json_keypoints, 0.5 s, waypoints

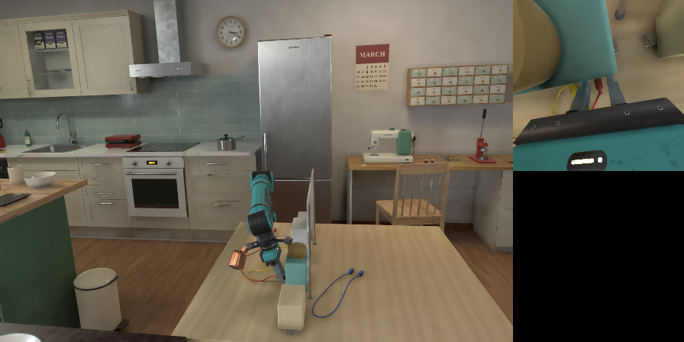R 1078 -94 49, 10 31 -94, 95 -31 0, 30. Base. Camera 2431 -343 776, -97 12 -22, 13 99 -4
{"arm": {"points": [1065.5, -131.7, 162.3, 1054.3, -86.3, 49.0, 1101.6, -101.5, 49.2]}, "base": [0.0, 0.0, 0.000]}

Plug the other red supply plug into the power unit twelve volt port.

{"arm": {"points": [1049.7, -155.3, 215.4, 1029.3, -113.2, 102.1, 1078.7, -118.2, 102.2]}}
